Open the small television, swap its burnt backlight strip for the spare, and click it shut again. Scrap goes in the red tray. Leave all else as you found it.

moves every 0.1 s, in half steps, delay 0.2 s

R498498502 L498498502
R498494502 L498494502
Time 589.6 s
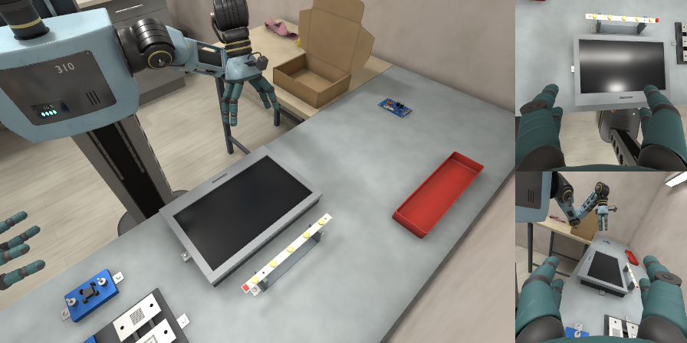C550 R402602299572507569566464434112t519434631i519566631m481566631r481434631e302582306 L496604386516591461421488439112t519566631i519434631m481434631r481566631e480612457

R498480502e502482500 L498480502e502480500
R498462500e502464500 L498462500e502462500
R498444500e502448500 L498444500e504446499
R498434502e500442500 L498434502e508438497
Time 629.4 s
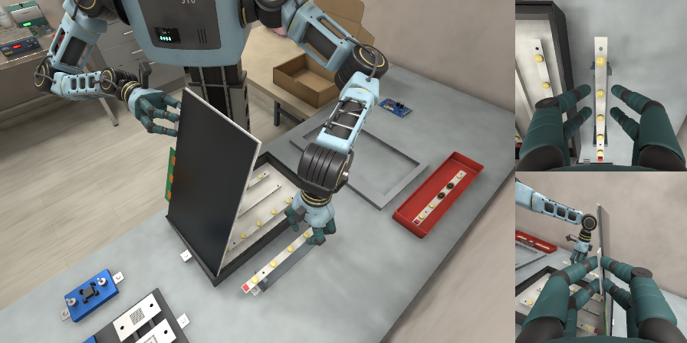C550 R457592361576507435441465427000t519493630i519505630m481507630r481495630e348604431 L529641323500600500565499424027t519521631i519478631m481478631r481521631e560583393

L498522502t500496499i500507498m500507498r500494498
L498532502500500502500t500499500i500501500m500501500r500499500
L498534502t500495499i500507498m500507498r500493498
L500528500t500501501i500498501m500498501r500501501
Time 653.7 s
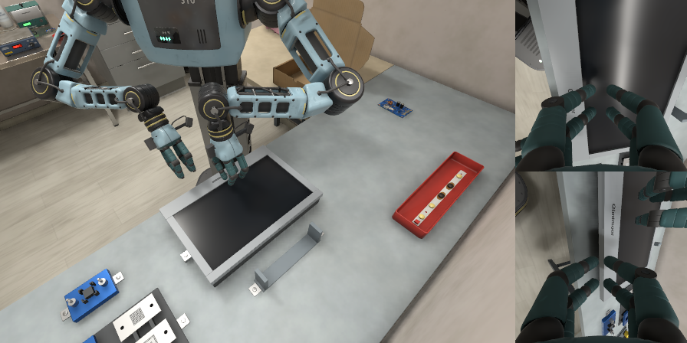C550 R448642370542576451549435442006t518489631i519511631m481511631r481489631e353604422 L484640363511598485563481424013t519514631i519486631m481486631r481514631e551594391

R508500497503500504500 L593496427476498480500t500500501i500501500m500501500r500499500
R518498489507500505500 L591498430476500480500t500497499i500505498m500505498r500495498
R532498476510500509500 L588502434479500481500t500501501i500497502m500497502r500503502
R545498468514500512500 L579506440481500483500t500498499i500502500m500502500r500498500
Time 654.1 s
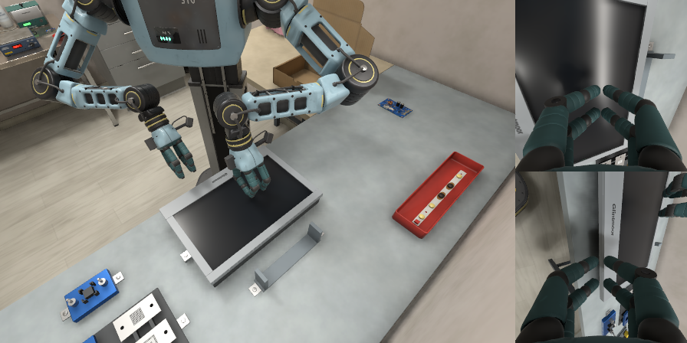C550 R448642370541577451550436441006t518489631i519511631m481511631r481489631e353604422 L499640351522594473560465428002t519510630i519492629m481492629r481508629e558588394

R552498463515500514500 L567514450486500488500t500494498i500508497m500508497r500492497
R554500460515500514500 L554520458490500491500t500499500i500501500m500501500r500499500
R551502463512500510500 L540522471t500497499i500505498m500505498r500494498
R543506466509500507500 L529520479t500503502i500495503m500496502r500505502
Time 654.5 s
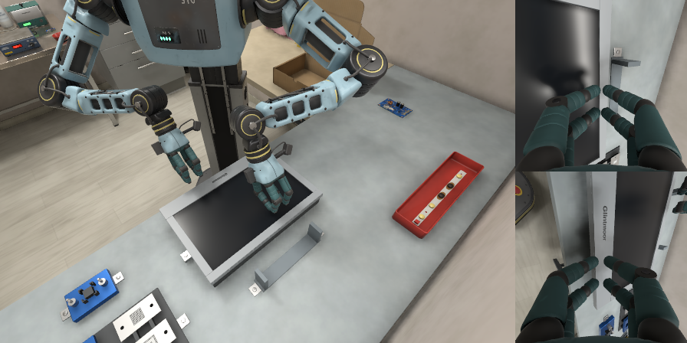C550 R454642365537582457553443437006t518489631i519511631m481511631r481489631e362605414 L513641340530588463556452433000t519508629i519493629m481493629r481507629e562585397

R532510472 L516514489
R523512480502500502500
R514508487
Lt500501500i500499500
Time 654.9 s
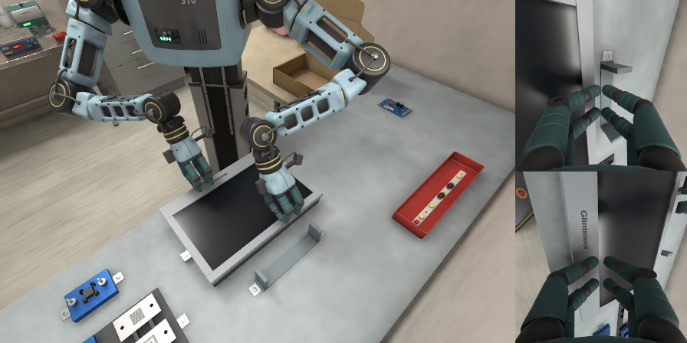C550 R462643359533587462556450434006t518489631i519511631m481511631r481489631e372605407 L519644335532587462556450434002t519510631i519491630m481491630r481509630e564584398

hold
hold
hold
hold
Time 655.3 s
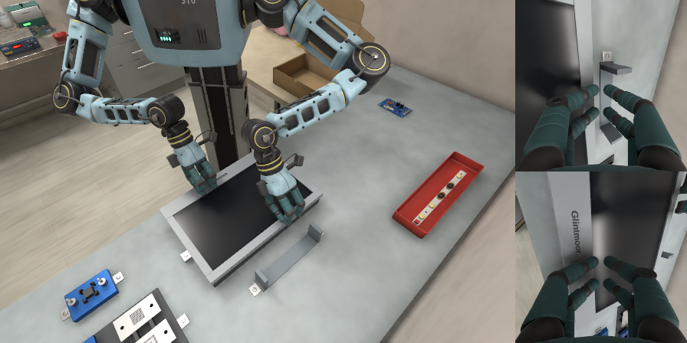C550 R464644358532587462556450434006t518489631i519511631m481511631r481489631e375605406 L519645335532586461556450434006t519511631i519489631m481489631r481511631e564584398

hold
L496498501
R496498503
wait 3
R498504500 L498502502
R500508500 L501504504
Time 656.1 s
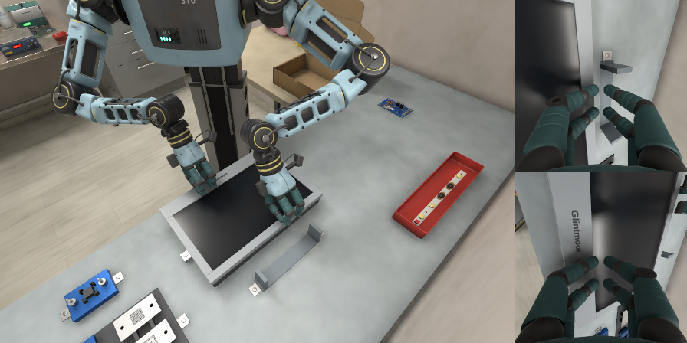C550 R463644358532587462556450434006t518489631i519511631m481511631r481489631e375605406 L519645335532586461556450434006t519511631i519489631m481489631r481511631e563584398

R498510500 L501508504
R498510502 L501510504
R498510502 L498510502
R498512502 L498510502
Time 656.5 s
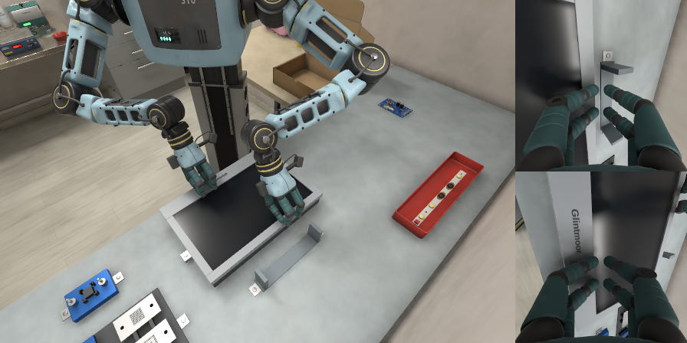C550 R464646357532587462556450434006t518489631i519511631m481511631r481489631e375605406 L519646335532586461556450434006t519511631i519489631m481489631r481511631e564584398

R498512502 L498512502
R500514502 L498514500
R500516500r500498501 L498516500i500497501m500497501
R502516500t500497502 L500516498i500495502m500496502
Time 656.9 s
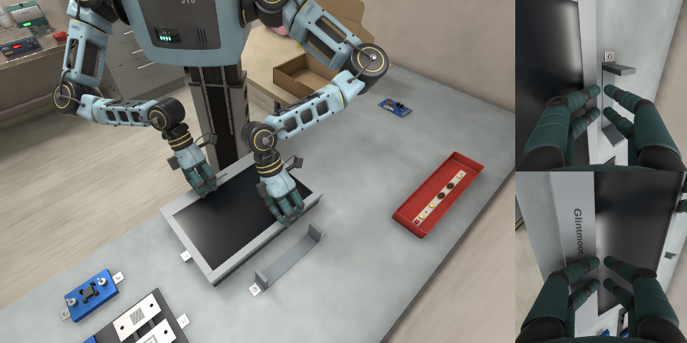C550 R463647358533587462556450434004t518491630i519511631m481511631r481491630e375606406 L519647335532586461555450434003t519511631i519492630m481492630r481511631e563585398

Rt500495502r500495502 Lm500494503
Rr500494503 Li500492504m500492504
Rt501493503r500493503 Li500491504m500491504
Rt501492503r500492503 Li500490504m500490504
Rt501491504r500491504 Li500488505m500489505
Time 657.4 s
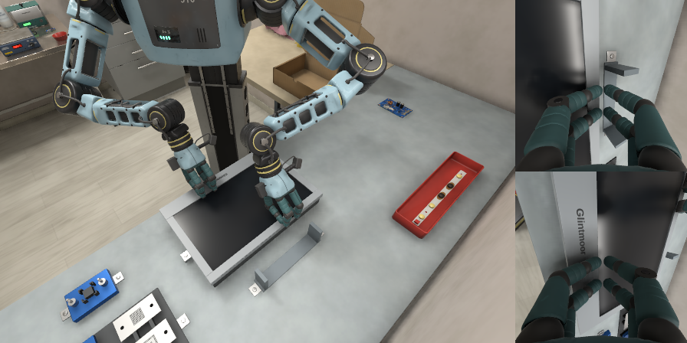C550 R463648358533586462556450434002t518493629i519511631m481511631r481493629e375606407 L518648336532586461555449434001t519511631i519494629m481494629r481511631e563586398

Rt501490504r500490504 Li500487505m500488505
R504506497r500489504 L502504498i500486505m500487505
R502496500t501489504r500489504 L502496498i500486505m500486505
R502480500r500489504e496490490 L504480497i500485505m500485505
R498462500500500500500t501490503r500489503 L504462499i500486505
R486446502498500498500t500480501i500511500m500512500r500479501 L513448506t500512500i500475502m500475502r500512500
R466434506493500497500t500475498i500523500m500524500r500476498 L529440515t500524500i500469498m500469498r500524500
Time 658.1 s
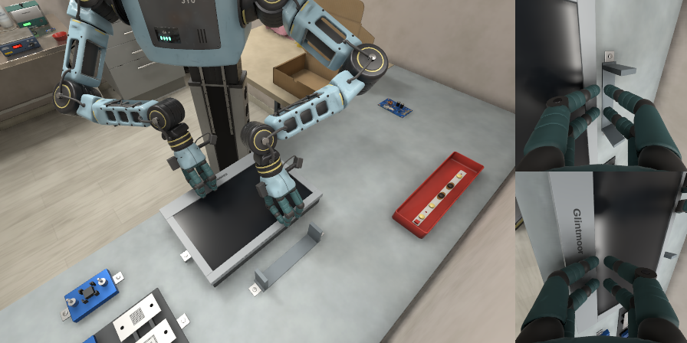C550 R463646357533587462556450434007t519488632i519511631m481511631r481488632e375606406 L519646335532586461555450434006t519511631i519489631m481489631r481511631e563585398

R448436507493500495500t499476498i500530500m500530500r500476498 L548442522t500529500r500530500
R434442505490500491500t499487498r500485498 L563452524i500488497m500488497
R427448502490500491500i500513499r500493499 L571458524i500497499m500497499
R427452502490500491500 L571464524
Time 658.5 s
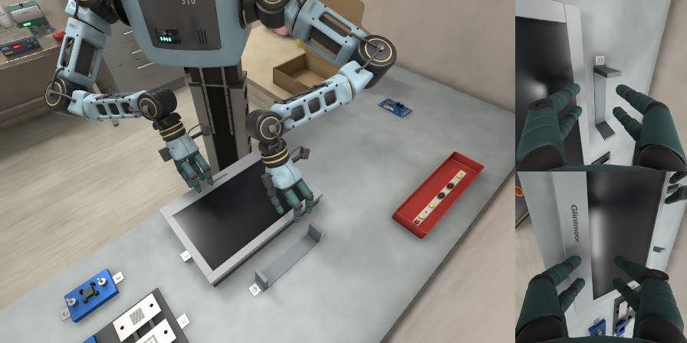C550 R459637358534585460555448435052t519462632i519530632m481530632r481464632e370603406 L523638336532586461555450434057t519533632i519459633m481459633r481530631e567580401

R432454504490500491500 L567466523i500501500m500501500
R436460505491500493500 L563468522
R444464503491500493500 L554472519
R450470502493500495500 L547476516
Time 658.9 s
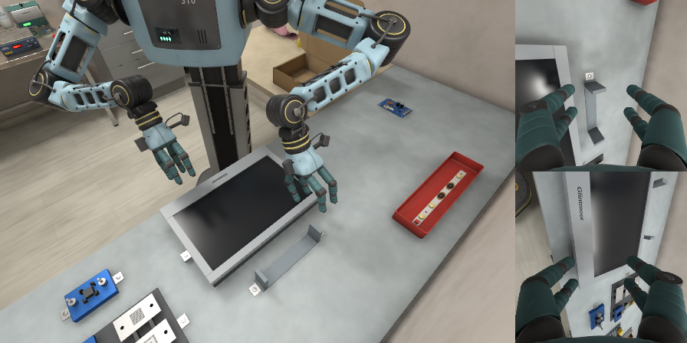C550 R448629358538581456552442438070t518457631i519543631m481542631r481457631e358600411 L535632340532586461556450434070t519543631i519456631m481456631r481543631e574571410

R458474501493500495500 L539480514
R466480502 L533484513
R476484502 L524488510
R486490502498500498500
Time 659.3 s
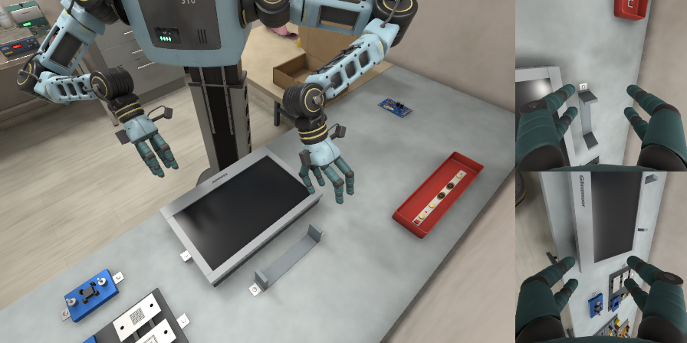C550 R440624358541578452550437441070t518457631i519543631m481542631r481457631e350596416 L543628342532586461556450434070t519543631i519457631m481457631r481543631e578563417

hold
hold
hold
R498500502
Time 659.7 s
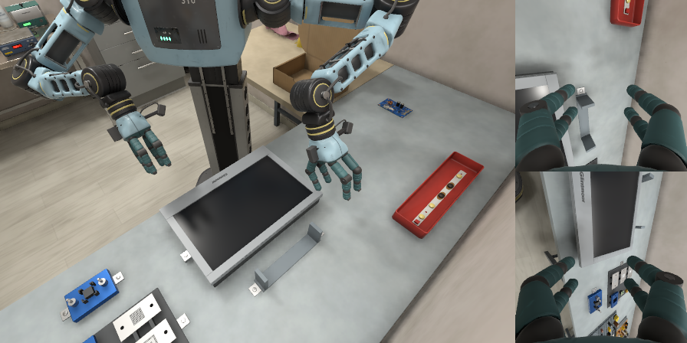C550 R437621358542577451550436442070t518457631i519543631m481542631r481457631e347595418 L546627343532586461556450434070t519543631i519457631m481457631r481543631e579560419

hold
hold
R498500502
hold
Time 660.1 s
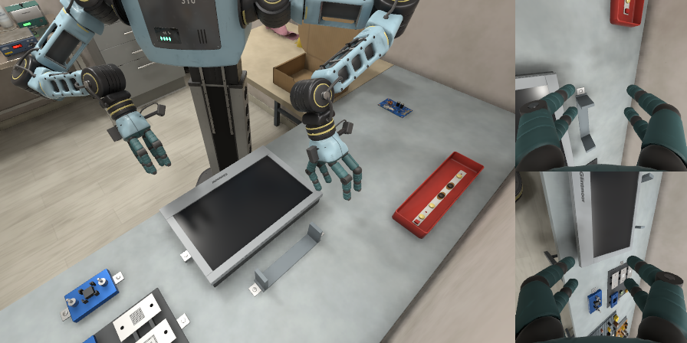C550 R437622358542577451550436442070t518457631i519543631m481542631r481457631e347595418 L546627343532586461556450434070t519543631i519457631m481457631r481543631e579560419

hold
hold
hold
hold
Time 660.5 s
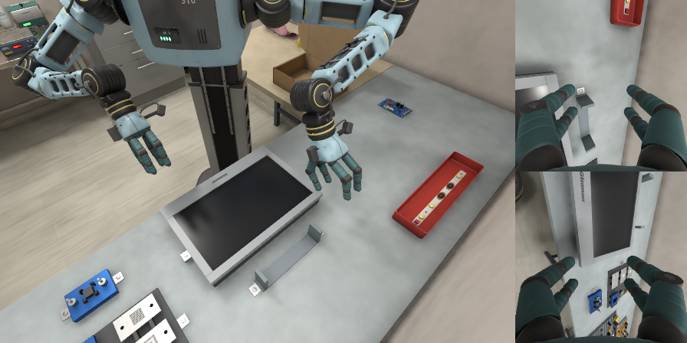C550 R437622358542577451550436442070t518457631i519543631m481542631r481457631e347595418 L546627343532586461556450434070t519543631i519457631m481457631r481543631e579560419

done
